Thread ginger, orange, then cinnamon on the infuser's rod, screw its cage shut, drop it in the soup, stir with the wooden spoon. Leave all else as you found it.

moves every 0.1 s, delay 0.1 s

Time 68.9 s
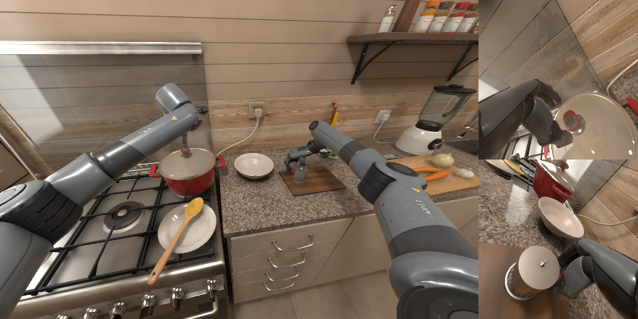C535 R565626406500600500408499540018t517529624i525564625m506562625r487540560e579565313 L440577395495599511542512410062t517493624i527414625m506414625r484414621e413558289 E485534

R500489500
R500478500r500501499
R500469499
R500460499
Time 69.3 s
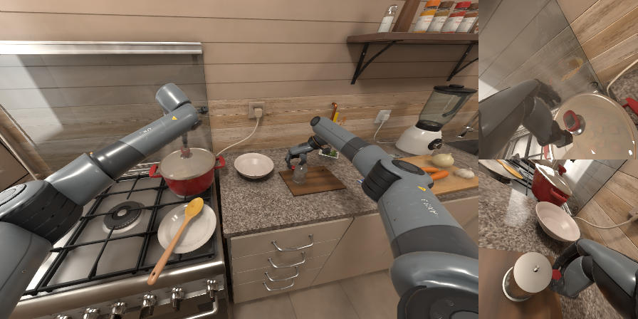C535 R565619406500600501408499540018t517529624i525564625m506562625r487542557e581563312 L440577395495599511542512410062t517493624i527414625m506414625r484414621e413558289 E485534

R501456498500502500500e509479495 Le500500501
R502468493500508500500
R503484488500513500500
R503495485499516500500
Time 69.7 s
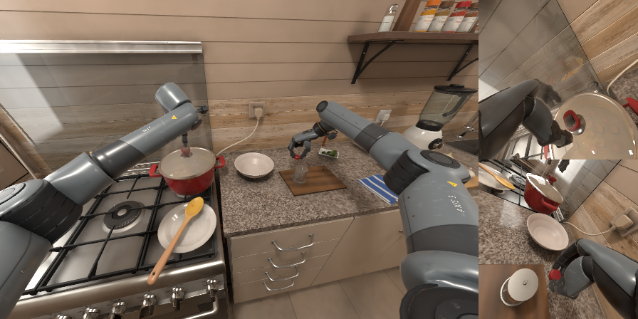C535 R566603404500600501412500547018t517529624i525564625m506562625r487542557e587555308 L440576395495599511542512410062t517493624i527414625m506414625r484414621e413557289 E485534

R503500484499517500500
R503502485500517500500
R502502485500517501500
R502502485500517501500
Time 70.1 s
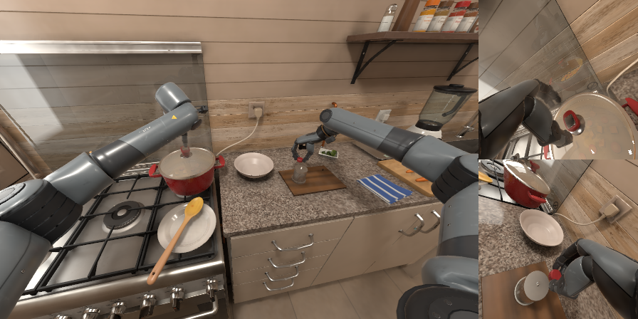C535 R567603398500600500427500568017t517529624i525564625m506561625r487542557e600551297 L440576395495599511542512410062t517493624i527414625m506414625r484414621e413557289 E485534

R503502486500516500500
R502501489500512500500
R501501492500509500500
R500500496500505501500
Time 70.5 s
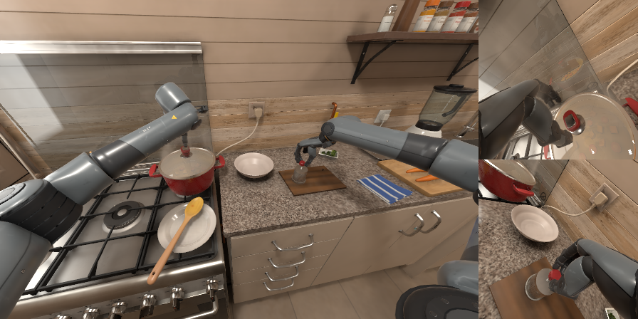C535 R568603392500600501443499582017t517529624i525564625m506561625r487542557e606546288 L440576395495599511542512410062t517493624i527414625m506414625r484414621e413557289 E485534

hold
hold
hold
R501504499500500499500
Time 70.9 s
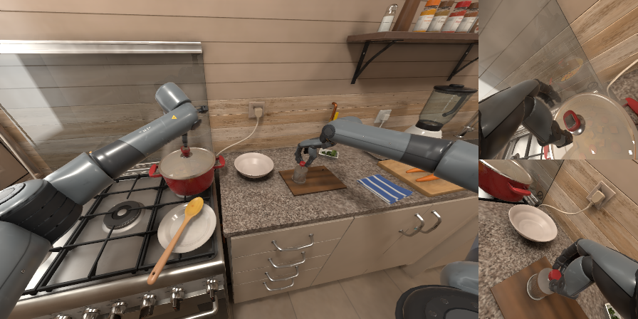C535 R568603392499600501445499584017t517529624i525564625m506561625r487542557e607546287 L440576395495599511542512410062t517493624i527414625m506414625r484414621e413557289 E485534

R501507500
R501508500
R500507500
R500505500
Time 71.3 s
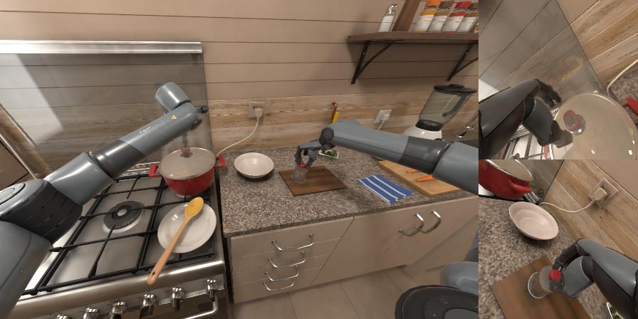C535 R568606392500600501445499584017t517529624i525564625m506561625r487542557e607546287 L440576395495599511542512410062t517493624i527414625m506414625r484414621e413557289 E485534

hold
hold
R500504500t503519494i499490497m500492497
R500506500500503500500t504529489i499485494m500487494
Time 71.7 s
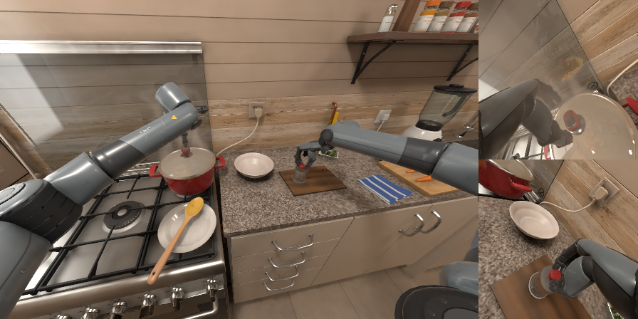C535 R568607392500600501445499584017t517529624i525564625m506561625r487542557e607547287 L440576395495599511542512410062t517493624i527414625m506414625r484414621e413557289 E485534

R501506499499516500500t505531488i499483494m500486494
R501506499499530500500t505532487i499482494m500485494
R500505499500537500500r500501499
R500505499500541500500
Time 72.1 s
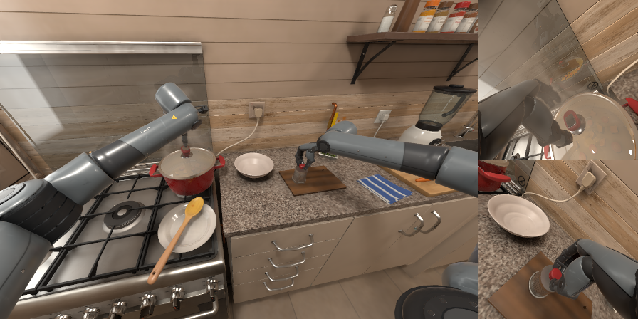C534 R568607392500600500472500596016t517530623i525564625m506560625r487542557e608546286 L441576395495599511542512410062t517493624i527414625m506414625r484414621e413557289 E485534

R500505499500544501500
R500505499500547500500e491507516
R499505500499551500500e485509524
R499505500499553500500
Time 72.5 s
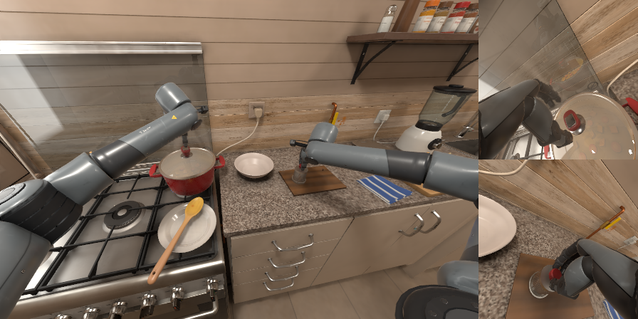C534 R568608392499600501539500592016t517530623i525564625m506560625r486543556e606548289 L441576395495599511542512410062t517493624i527414625m506414625r484414621e413557289 E485534

R500505500500553500500
R500504500499554499500
R499504500499554499500
R499504501499553499500e460512533
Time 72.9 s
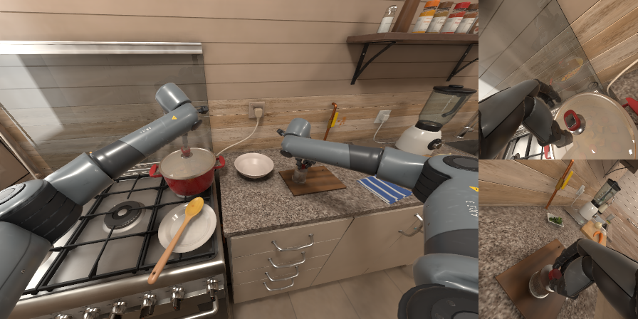C534 R568608391499600501593500536016t517530623i525564625m506560625r486543556e595554302 L441576395495599511542512410062t517493624i527414625m506414625r484414621e413557289 E485534

R499504501499553500500e456503529
R499505500499553500500e451494527 Le500500500
R500504501499552500500e447491524 Le500500500
R500501501499535500500e461491515
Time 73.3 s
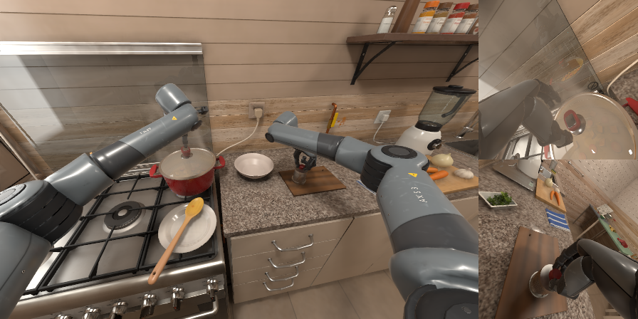C534 R568608392499600501591501459016t517530623i525564625m506560625r486543556e577555315 L441576395495599511542512410062t517493624i527414625m506414625r484414621e413558289 E485534

R500498501500515500500t505527490i499484495m500489495
R500498500500503500500t502512497i499493498m500495498
R501498499t499500500i500500499m500500499
Rt499499500i500501500m500501500
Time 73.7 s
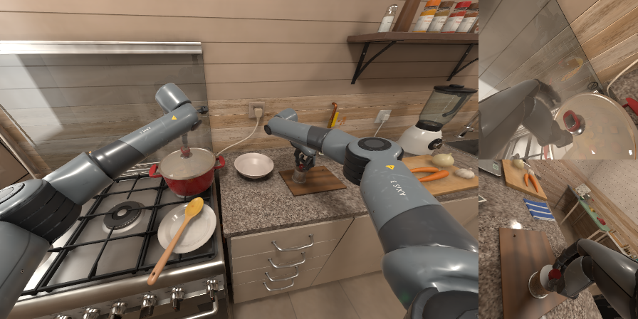C535 R567608391500600501580501440017t517529624i525564625m506560625r486543556e567553318 L440576395495599511542512410062t517493624i527414625m506414625r484414621e412557289 E485534

Rt500499500i500502500m500501500
Rt500499499i500502500m500502500
Rt500497500i500504500m500505500r500500501
Rt500492500i501508500m500512499r500499505
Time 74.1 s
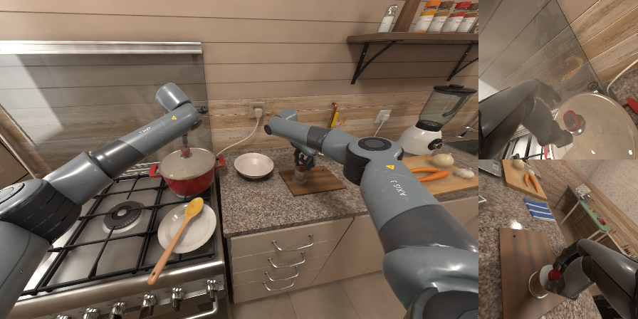C535 R568608391500600501580501440022t517526623i525567625m506563625r486543556e567553318 L441576395495599511542512410062t517493624i527414625m506414625r484414621e413557289 E485534

Rt500494500i501505500
Rt500497500m500505500r500499505
R500500500500499500500r500499505
R500499500500484500500r500499504e515489494
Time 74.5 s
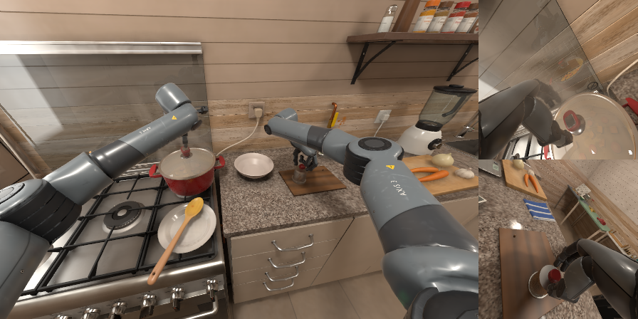C535 R568608391500600501580501440036t517520624i526573625m506573624r487542562e567553318 L440576395495599511542512410062t517493624i527414625m506414625r484414621e413557289 E485534

R501500499500464500500r500499504e532479487
R502500498500453500500r500499502
R501500497500448500500
R501500498500447500500
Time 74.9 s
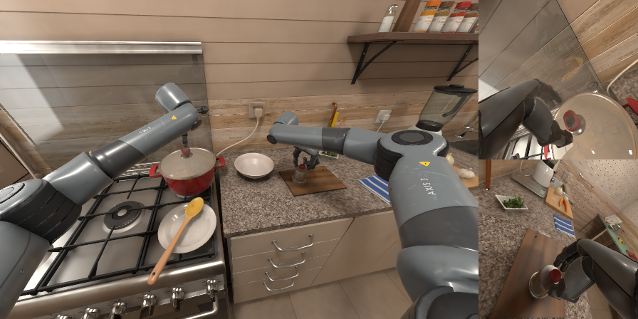C535 R568607391500600500600500491036t517520624i526573625m506573625r487540566e578546313 L441576395495599511542512410062t517493624i527414625m506414625r484414621e413557289 E485534

R500501500500447500500
R500501500500447501500
R500500500500447501500
R501499500501447501500
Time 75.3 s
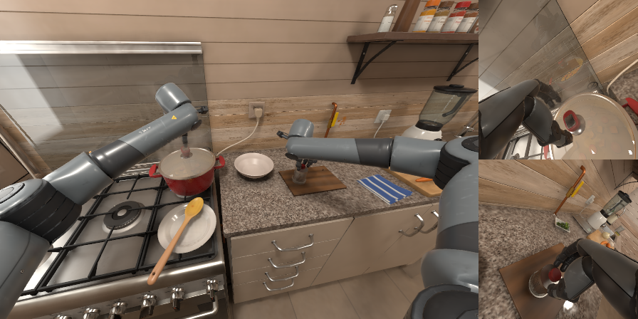C535 R568608391500600500575500566036t517521624i526573625m506573625r487540567e596543299 L440576395495599511542512410062t517493624i527414625m506414625r484414621e413557289 E485534

R501499500501447501500
R501499501501450501500
R500499502501456501500
R501500502500460501500e503494493
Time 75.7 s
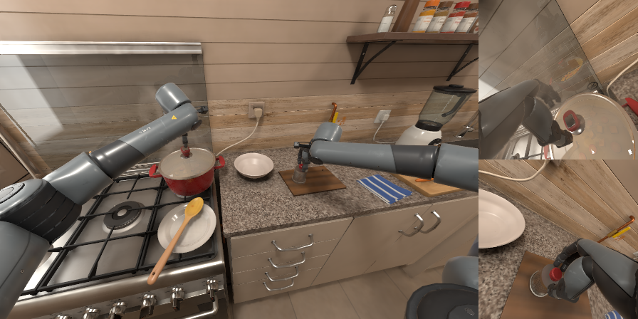C535 R568608391501600500507500600036t517521624i526573625m506573625r487540566e605541287 L440576395495599511542512410062t517493624i527414625m506414625r484414621e412557289 E485534

R501499502500462501500
R501499502500464501500
R500500501500464500500
R500499501500463500500
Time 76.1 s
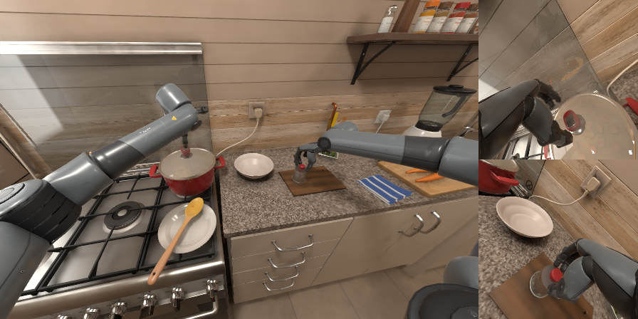C535 R568608392500600500452500588036t517521624i526573625m506573625r487540567e605540286 L440577395495599511542512410062t517493624i527414625m506414625r484414621e413557289 E485534

R499498501500460500500e490521521
R499499501500456500500
R500501500500451500500
R499499501500456500500
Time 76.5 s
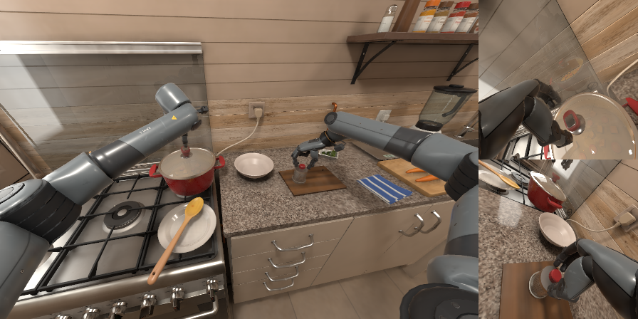C535 R568607392500600501410500543036t517521624i526573625m506573625r487540567e601547295 L440576395495599511542512410062t517493624i527414625m506414625r484414621e412557289 E485534

R499501500499474500500
hold
hold
hold
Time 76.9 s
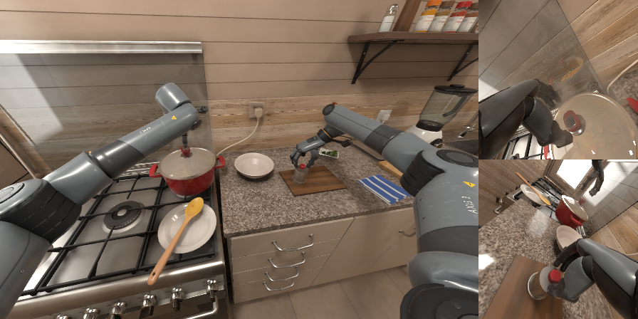C535 R568608392499600501401499512036t517521624i526573625m506573625r487540567e592552305 L440576395495599511542512410062t517493624i527414625m506414625r484414621e413557289 E485534

hold
hold
R499500500
hold
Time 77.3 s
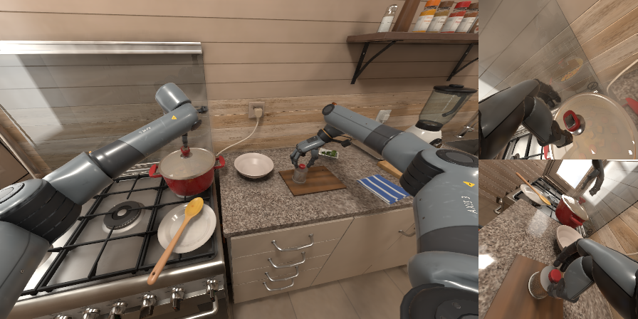C535 R568608392500600501401500512036t517521624i526573625m506573625r487540567e591552305 L440576395495599511542512410062t517493624i527414625m506414625r484414621e413557289 E485534

R501500499
R501502500t500502500i500498500m500498500
Rt500505500i499494500m500495500
Rt500505500m500495500
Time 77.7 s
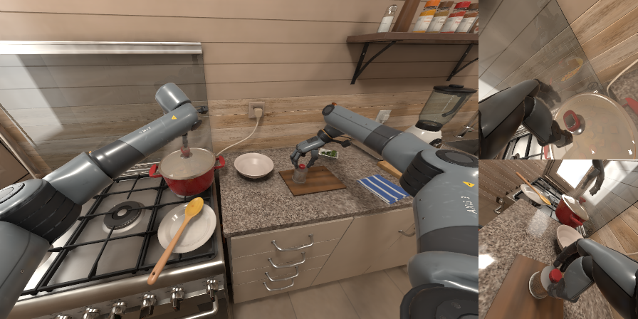C535 R568608392500600501401500512033t517522624i526572625m506571625r487540567e591552305 L440576395495599511542512410062t517493624i527414625m506414625r484414621e413557289 E485534

Rt500505500i499494500m500495500
Rt500504500i499494500m500495500
Rt500504500i499494500m500495500
Rt500499500i500499500m500495500
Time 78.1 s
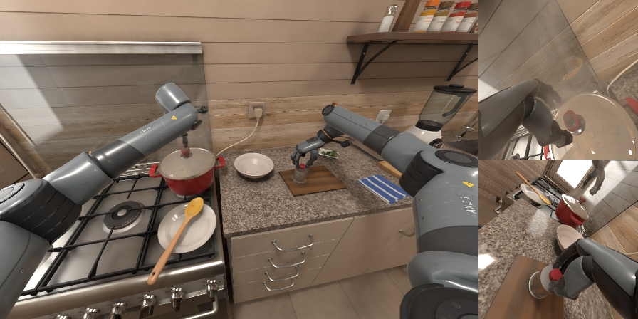C535 R568608392500600501401500512022t517527624i525565625m506565625r487540567e591553305 L440576395495599511542512410062t517493624i527414625m506414625r484414621e413557289 E485534

Rm500495500
Rm500494500
Rt501511498i499493498m500496498
Rt502522494i499488497m500493496r500500497
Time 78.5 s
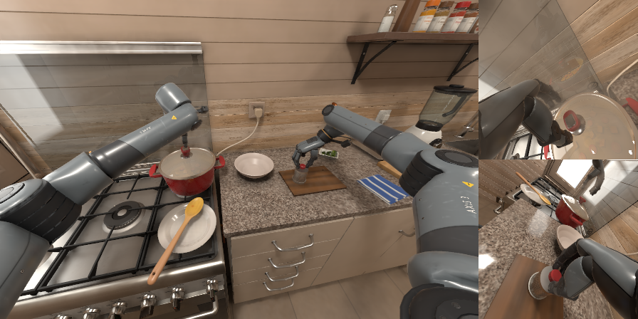C535 R568608392500600501401500512020t517525624i525564625m506560625r487540567e591553305 L441576395495599511542512410062t517493624i527414625m506414625r484414621e413557289 E485534

Rt502523494i499489497
Rt503524492i499487496m500492496r500500497
R500502499r500500497
R500504499500501500500r500500497
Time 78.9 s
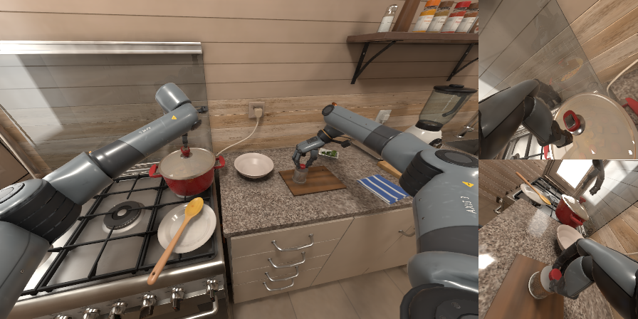C535 R568608392500600501401500512016t516529623i525563625m506560624r487540563e591553305 L440576395495599511542512410062t517493624i527414625m506414625r484414621e413557289 E485534

R500505500500518500500t503523492i499485495m500491496r500500497
R500505499499539500500t504526490i499484494m500489495r500500497
R501504498499547500500t505529488i499482493m500489494
R502505498500545500500t506531488m500488494r500501498e523480468
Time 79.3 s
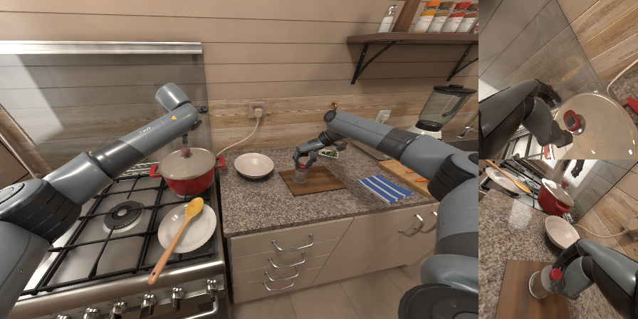C534 R568609392500600500412500548015t515529623i525563625m506559624r487540559e598550299 L440576395495599511542512410062t517493624i527414625m506414625r484414621e413557289 E485534

R501505498500542500500r500501498e515481476
R500505498500539500500i498481493e511488480
R500505498500537500500
R500505498500536501500r500502499
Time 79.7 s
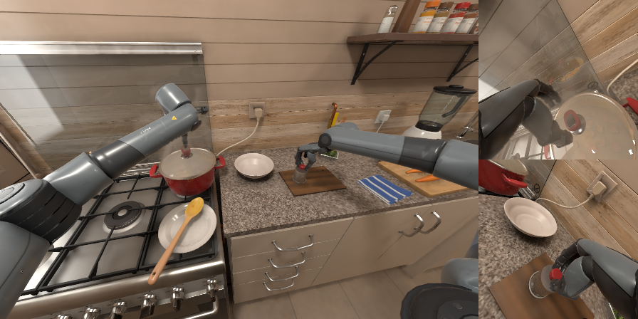C534 R569609392501600501456500590015t515529623i525563625m506559623r487541557e606543288 L441577395495599511542512410062t517493624i527414625m506414625r484414621e413557289 E485534

R499504498500538501500
R499504498500540500500
R499505499499543500500
R499504500499549500500
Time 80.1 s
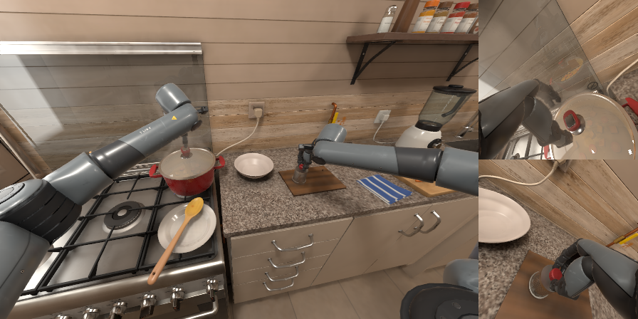C534 R569609392499600501512499599015t515529623i525563625m506559623r486543556e606543286 L440576395495599511542512410062t517493624i527414625m506414625r484414621e413557289 E485534

R499504500500553499500e481508528
R499504500500554499500e474507533
R499504500499554499500
R499504501499555500500
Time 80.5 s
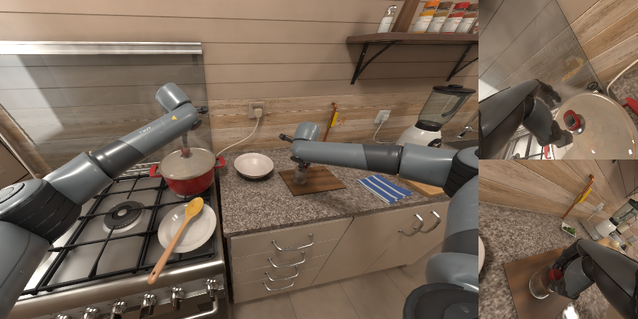C534 R568608392499600501579500561015t515529623i525563625m506559623r486543556e599546297 L441576395495599511542512410062t517493624i527414625m506414625r484414621e413557289 E485534

R499504501499554500500
R499503500499554499500
R499503500499554499500e454512528
R499504500498553500500e449502524
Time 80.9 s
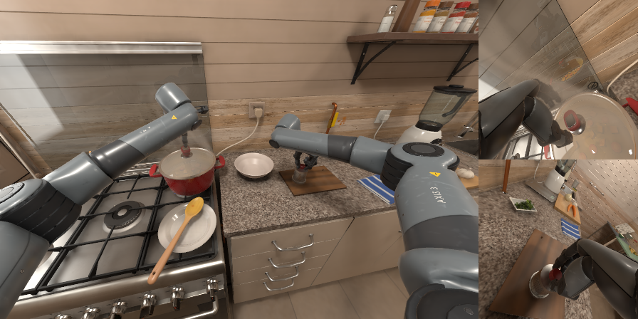C534 R568609391499600502599501485015t515529623i525563625m506559623r486543556e584552311 L441576395495599511542512410062t517493624i527414625m506414625r484414621e413557289 E485534

R499502500499542500500e455498519
R500499500499522499500t507531488m500490496e473497509 L501501501
R501497500t504518495i499489497m500494498
R500498500t500502500i500499500m500499500 L501499499
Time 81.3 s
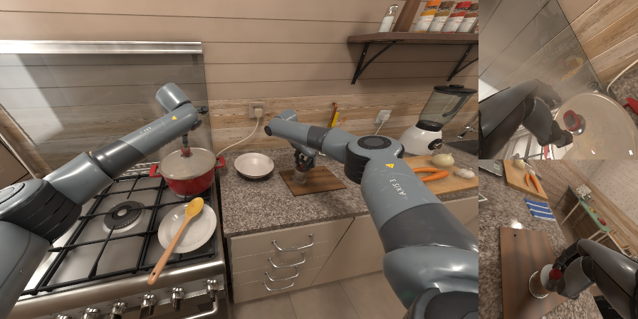C535 R568608391500600500580500440015t516529623i525563625m506559624r486543556e567552318 L441577395495599511542512410062t517493624i527414625m506414625r484414621e413557289 E485534

Rt499499500i500501500m500500499
Rt499499499m500501499
Rt499499499i500502499m500502499 L499500500
R500499500t500498500i500502500m500502500
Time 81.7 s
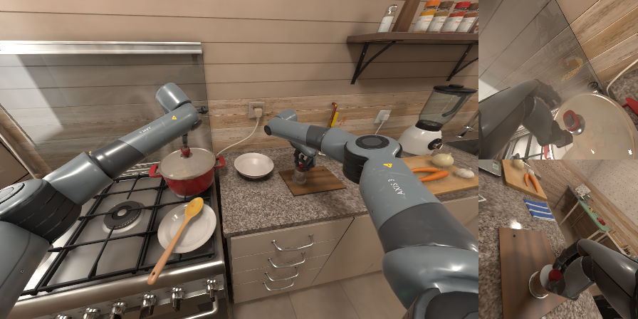C535 R568608391500600500580500440020t516526623i525565625m506561624r486543556e566551318 L441576395495599511542512410062t517493624i527414625m506414625r484414621e413557289 E485534

Rt500493500i501508499m500510500r500499503
Rt501494500i501507500m500513500r500499505
Rt501497500i500505500m500510500r500499505
Ri500501500m500503500r500499505
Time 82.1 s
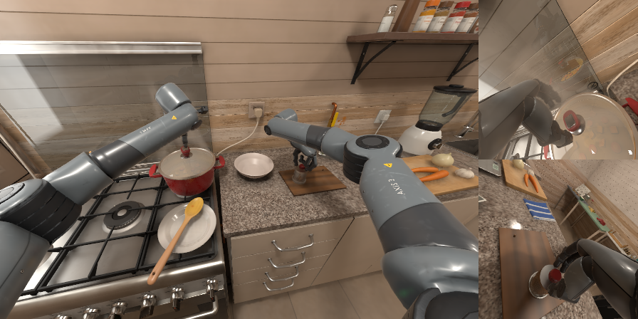C535 R568608391500600500580500440035t516521623i526572625m506572624r487542560e566551318 L440576395495599511542512410062t517493624i527414625m506414625r484414621e413557289 E485534

R500500500501491500500m500499501r500499505e510488495
R500500499501471500500r500499504
R502500498500457500500r500499503e539479481
R502500498499450500500
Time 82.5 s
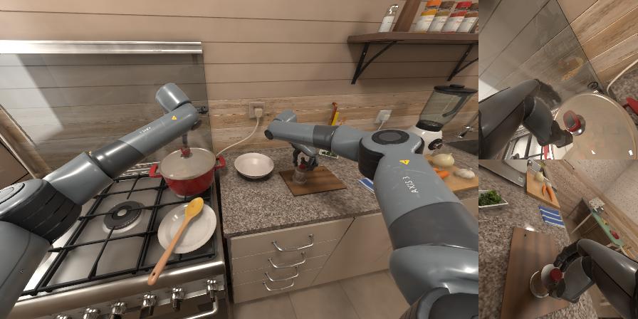C535 R568608391500600501594500466035t516521623i526573624m506573625r487541566e572547316 L441577395495599510542512410062t517493624i527414625m506414625r484414621e413557289 E485534

R501500498500448500500
R500500499500447500500
R500500500500447501500
R500500500500447501500
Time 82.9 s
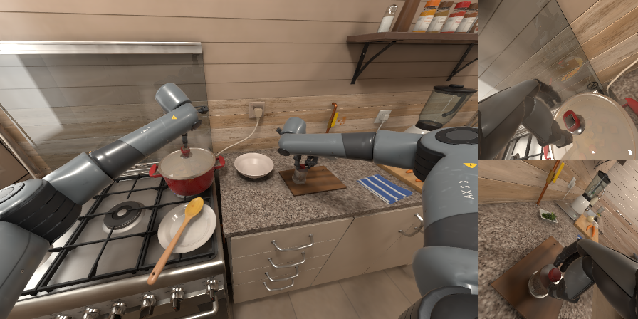C535 R568608391500600500590500543035t516521623i526573624m506572625r487540567e589541305 L441576395495599511542512410062t517493624i527414625m506414625r484414621e413557289 E485534

R501500500500447501500
R501500500501447501500
R501500500501449501500
R501499501501454501500
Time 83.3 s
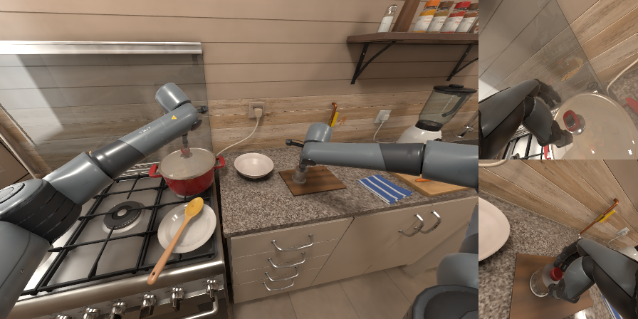C535 R568608391500600500531500595035t516521623i526573624m506572625r487540567e603540291 L440576395495599511542512410062t517493624i527414625m506414625r484414621e413557289 E485534

R501499502500460501500
R501500502500462501500e500495498
R501499502500464501500
R501498502501466500500
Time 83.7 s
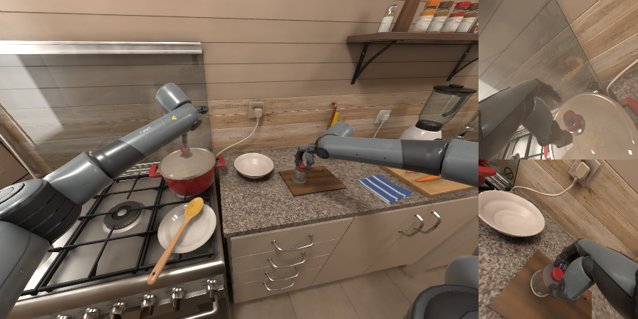C535 R568609391500600500471500596035t516521623i526573624m506572625r487540567e605539286 L441576395495599511542512410062t517493624i527414625m506414625r484414621e413557289 E485534

R501499501500465500500
R499499501500462500500e493518517
R498499501500459500500
R500501500499454500500
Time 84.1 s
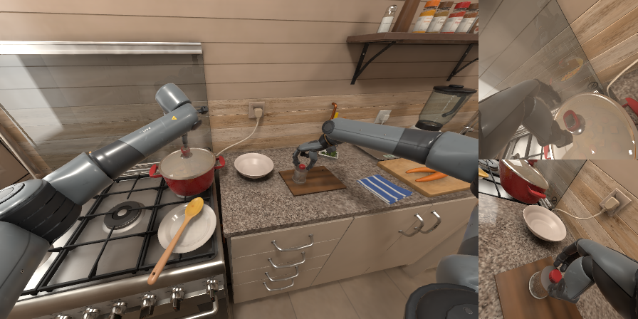C535 R568608392500600501425500566035t516521623i526573624m506572625r487540567e603542291 L441576395495599511542512410062t517493624i527414625m506414625r484414621e413557289 E485534

R499499501500450500500
R499501500500463500500
R499501499499483500500
hold
